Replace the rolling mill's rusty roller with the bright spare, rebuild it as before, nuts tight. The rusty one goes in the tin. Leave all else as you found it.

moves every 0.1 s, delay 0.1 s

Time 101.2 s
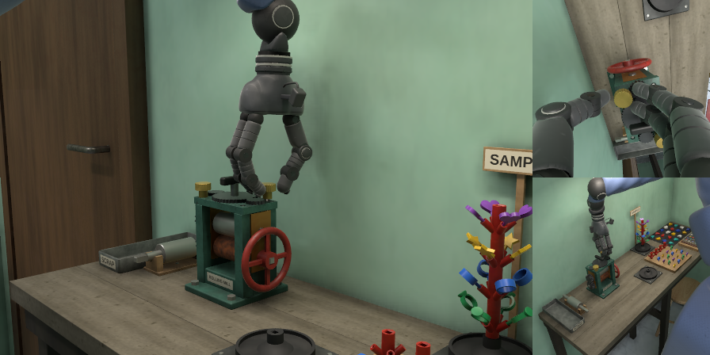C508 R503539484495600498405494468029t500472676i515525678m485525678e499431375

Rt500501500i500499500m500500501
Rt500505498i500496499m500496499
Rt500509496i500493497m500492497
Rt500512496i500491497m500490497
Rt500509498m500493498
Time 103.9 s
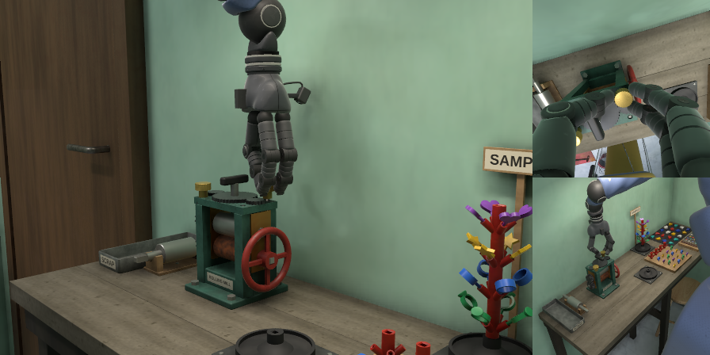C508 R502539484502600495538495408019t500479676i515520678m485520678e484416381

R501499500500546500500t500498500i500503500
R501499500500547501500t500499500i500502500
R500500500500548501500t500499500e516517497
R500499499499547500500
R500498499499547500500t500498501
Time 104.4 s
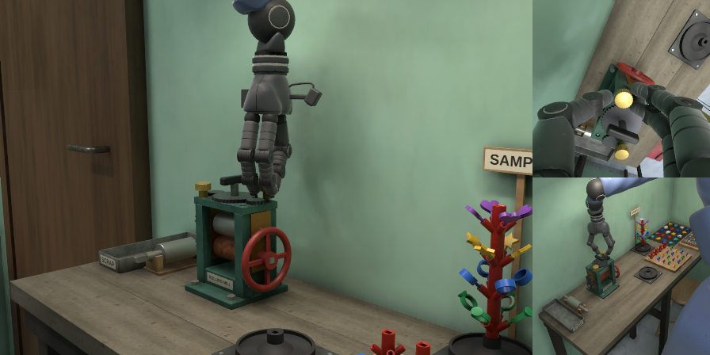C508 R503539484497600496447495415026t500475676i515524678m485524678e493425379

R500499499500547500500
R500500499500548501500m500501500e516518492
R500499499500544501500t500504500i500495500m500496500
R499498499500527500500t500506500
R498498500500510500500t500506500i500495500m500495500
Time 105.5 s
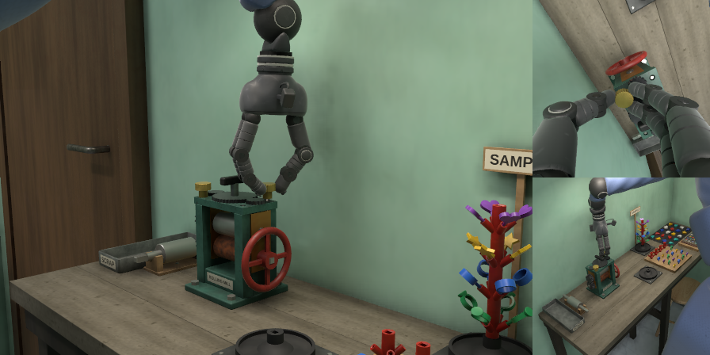C508 R503539484495600499403495477016t500481676i515519678m485520678e501433375

R498498501500479500500t500509497m500493498
R498498502500461499500i500491497e489487511
R497498502500453499500t500510496m500492498
R497498502500451499500t500512495i500490496m500491497
R497499501500450499500t500513495i500489496m500490497e484485510
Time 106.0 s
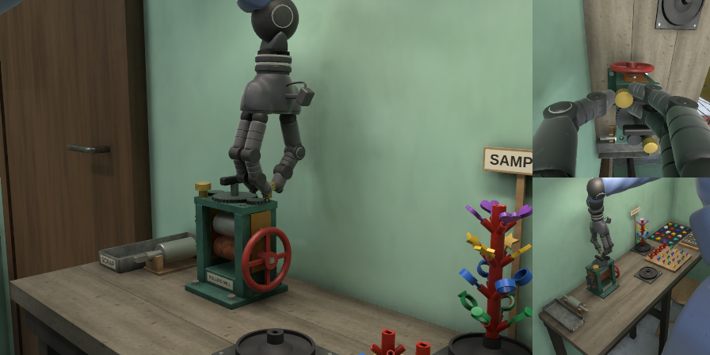C508 R503539484496600496431495428015t500481676i515519678m485520678e497428378

R497499500500449499500
R496498501500449499500
R497498501500449499500e484484505
R497498500500448499500
R497497499500461500500
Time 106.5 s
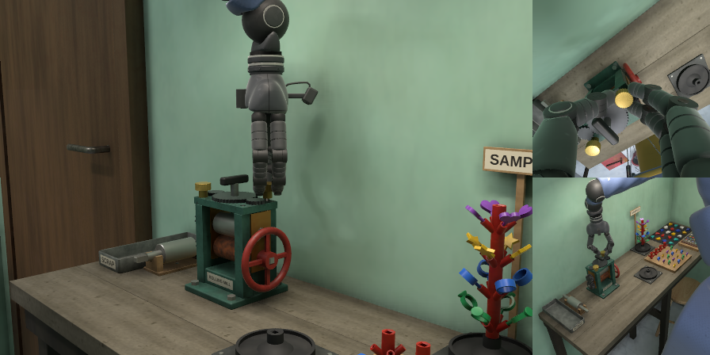C508 R502539484501600495519494402015t500481676i515519678m485520678e487419381

R498496500500483500500
hold
R499498501500500500500
hold
R498498500
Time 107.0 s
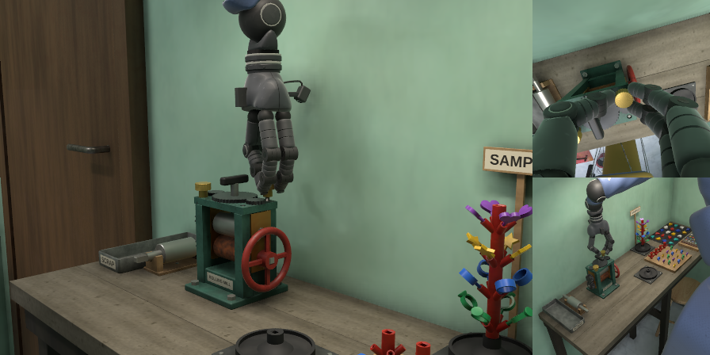C508 R502538484502600495543495410015t500481676i515519678m485520678e484416382

hold
hold
R499495500
R498490499
R494487492
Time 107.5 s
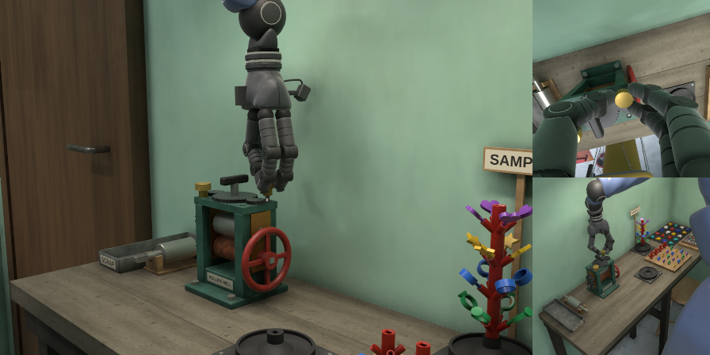C508 R502537484502600495543495410015t500481676i515519678m485520678e484416381

R490489482
R484500466e503496468
R478513453e508500458
R476520447e510504454
R476522448e513510455
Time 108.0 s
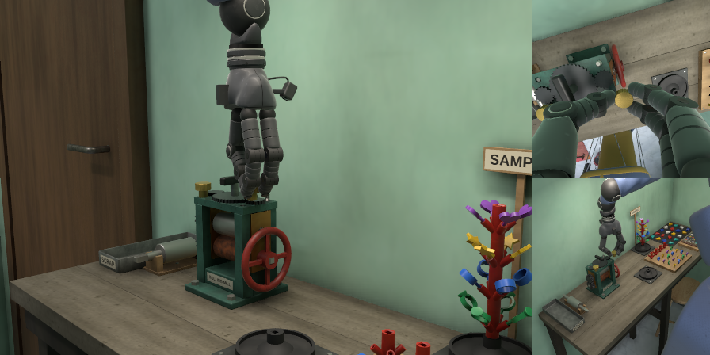C508 R494539464503600496543495410015t500481676i515519678m485520678e485414362

R480526460e525524465
R486530473e528528479
R493533487e522523495
R497531496e516517505
R498529500e514516508
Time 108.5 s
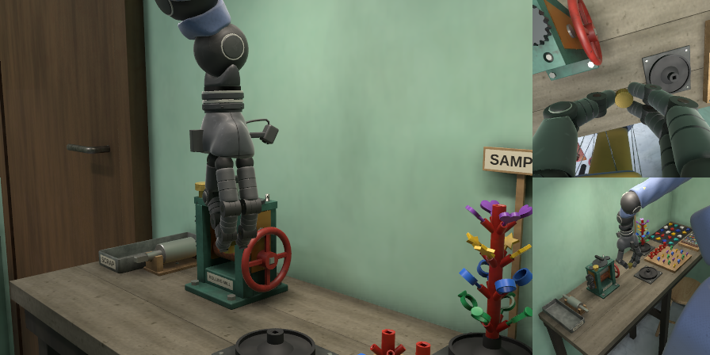C508 R488554451502600495543495410015t500481676i515519678m485520678e494423353

R498529500500500500500e514516508
R499529500e514517509
R499529500e514518509
R498530501e517524508
R498528501e523533503
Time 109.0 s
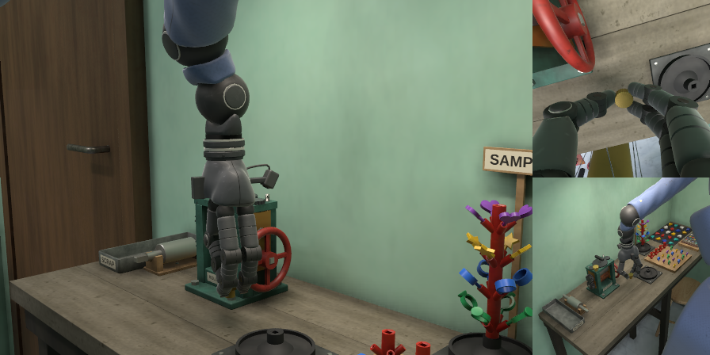C508 R488571451502600495543495410015t500481676i515519678m485520678e501431359

R499516500e518526499
hold
R498498500
hold
R499500501
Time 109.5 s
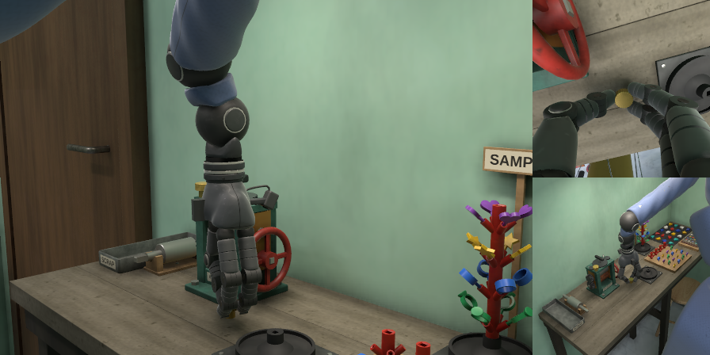C508 R488577451502600495543495410015t500481676i515519678m485520678e507440360

R500504501
R499508501t500509496i500492497m500492497
R499508500t500503499i500497499m500497499
R499506500t500499500i500501500m500501500
R498503500t500498500i500502500m500502500
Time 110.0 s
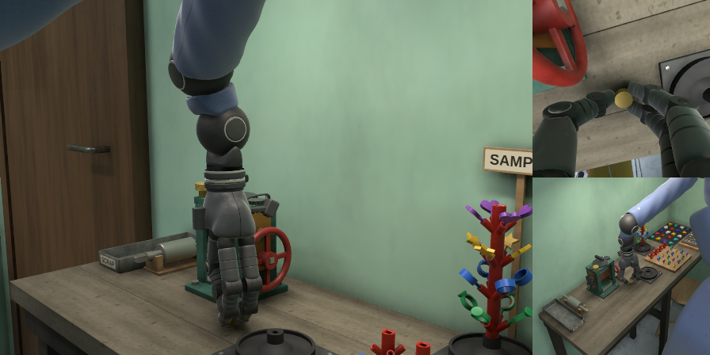C508 R488581451502600495543495410016t500480676i515519678m485520678e508442361

Rt500497500i500503500m500504500
Rt500496500i500504500m500504500
Rt500495500i500505500m500505500
Rt500496500m500502500
Rm500501500
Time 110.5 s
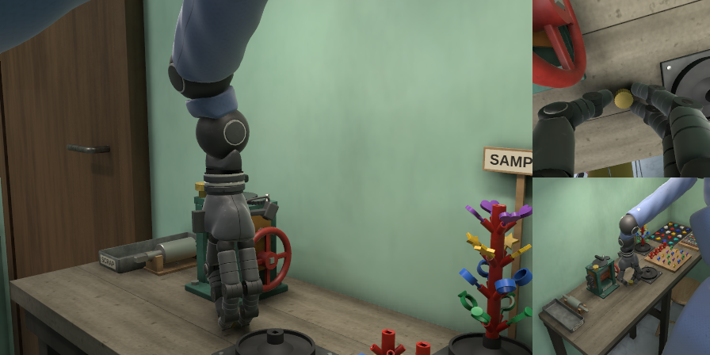C508 R488582451502600495543495410027t500475676i515524678m485525678e509443362

R499496500
R499484500t500499500
R499471500
R498464500500500499500e489482488
R498464500e488481489
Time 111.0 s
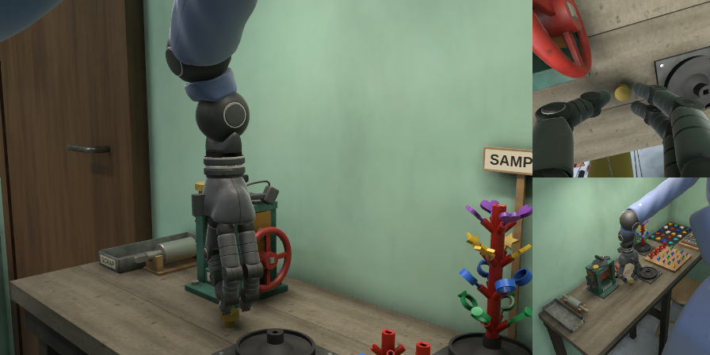C508 R488572451503600496543495410030t500473676i515526678m485526678e506437358

R498465501e489483489
R499465501e489484489
R499465500e488484489
R499464500e488485490
R499464501500501500500e488486491
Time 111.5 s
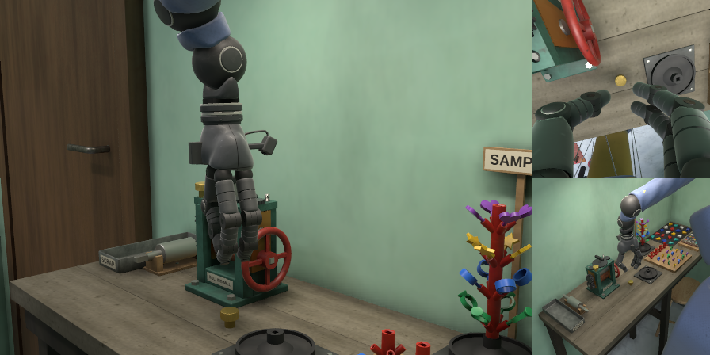C508 R488555451503600496543495410030t500473676i515526678m485526678e500429353

R498464504500505500500e488486494
R495466513500517500500e491489503
R492469524501531500500e495494513
R490477530501540501500e499499520
R489484532501544501500e502503523
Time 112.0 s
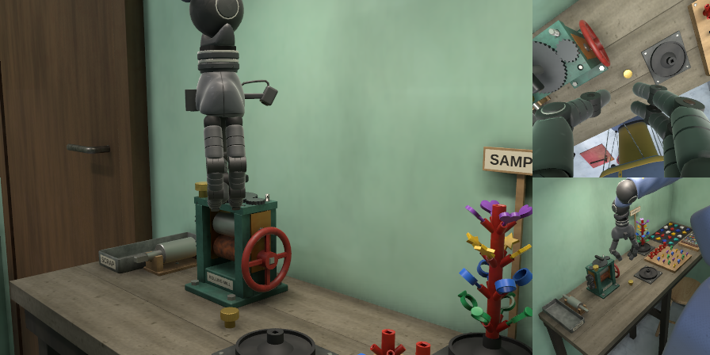C508 R485536460501600497503497400030t500473676i515526678m485526678e494422355

R489487533501545501500e504505525
R490487532501545501500e504506525
R489487532501545501500e504506525
R489487532501546501500e503507526
R489486532500546501500
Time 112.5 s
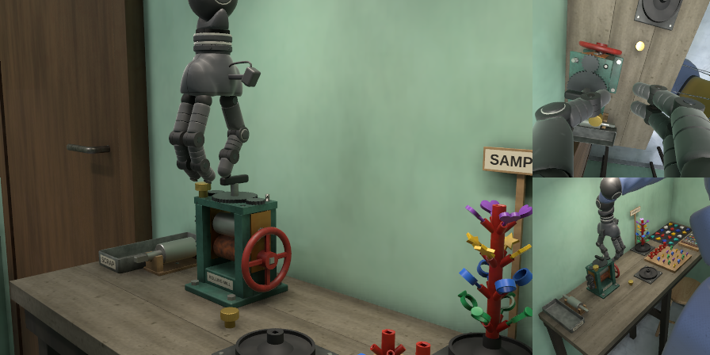C508 R480530475498600498433497426030t500473676i515526678m485526678e494423366

R489487532500545501500
R489489532500544502500e498504526
R490493531500542502500e490495524
R493506521500529501500e488491517
R495519510500514500500e496498510
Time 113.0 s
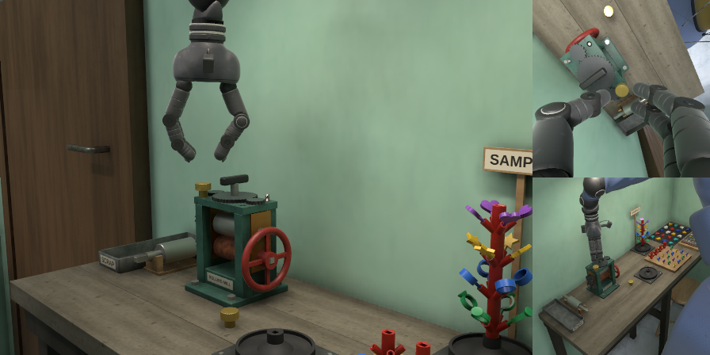C508 R475526492495600500400495497030t500473676i515526678m485526678e492424381

R498517502500505500500e503504503
Re504504500
R499500500
hold
R498500500
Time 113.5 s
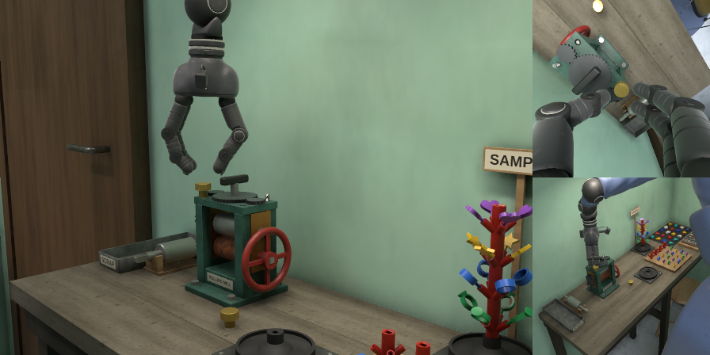C508 R474532493495600500400495504030t500473676i515526678m485526678e491423384

R499509500
R500518500500499501500
R499518500
R499512500501500500500t500503500i500497500m500497500
R498505500t500511500i500489500m500489500
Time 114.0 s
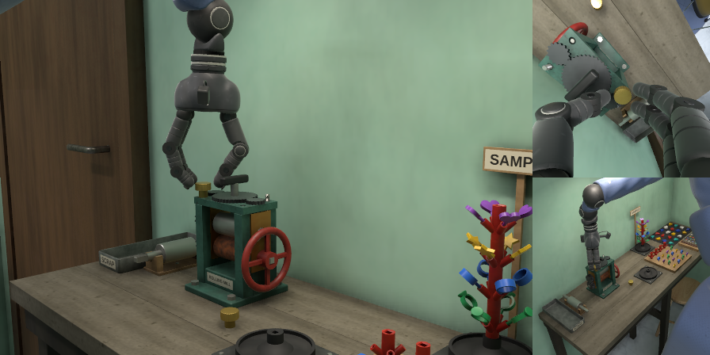C508 R475539493494600500400494503030t500473676i515526678m485526678e493427385

Rt500506498i500495499m500495499
Rt500501500i500499500m500499500
Rt500505499i500497499m500496499
Rt500518493i500486495m500486495
Rt500529486i500477491m500477491
Rt500532483i500475489m500475489
R498498500500499500500
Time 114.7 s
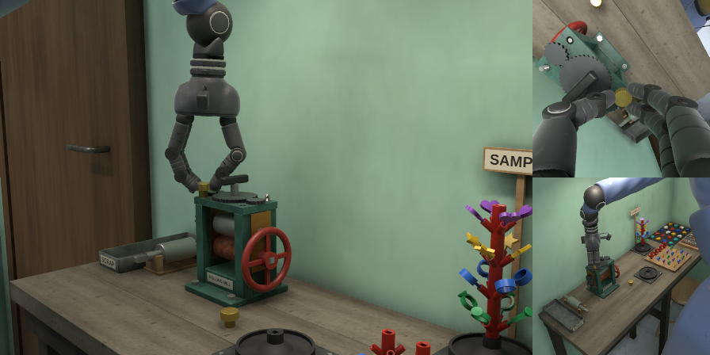C508 R475540493495600501400495504014t500481675i515518677m485518677e495428384

R498498501500490500500e495495503
R498498501500480499500
R498498501500476499500t500530484
R498498502500474499500
R497498502500466499500
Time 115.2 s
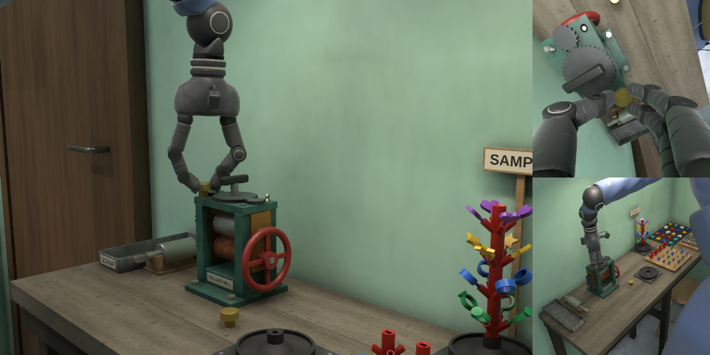C508 R475540493495600499405495470013t500481675i515517677m485517677e491425386

R497498502500457499500e483486509
R497498502500452499500
R496498502500449499500e479483509
R496498502500458499500e483486507
R497498501500479500500e492493504
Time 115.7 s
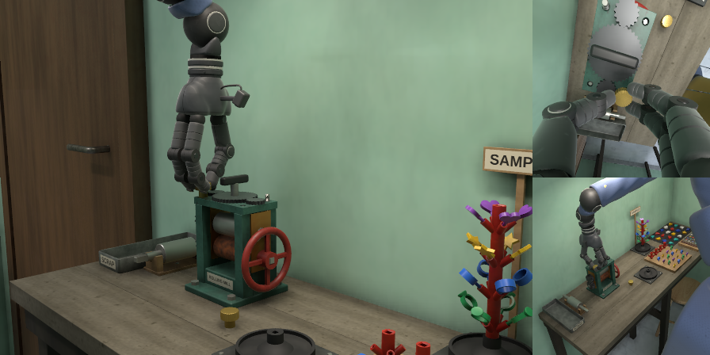C508 R474540494497600495452495412013t500481675i515517677m485517677e483418390

R498498501501494500500
hold
hold
Rt500518493i500487495m500486495
Rt500502500i500499500m500499500
Rt500499500i500501500m500501500
